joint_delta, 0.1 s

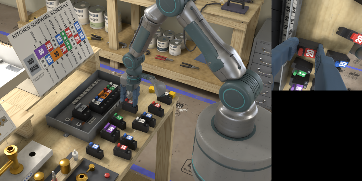R joints 7 42 114 0 23 -99, 518 -61 936, 0 0 -100, -100 -3 0, 45. Torso joints 312. Base. Camera -150 1102 2065, 39 -68 -62, -87 -49 0

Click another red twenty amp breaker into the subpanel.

R512456471500573488496 B500500500
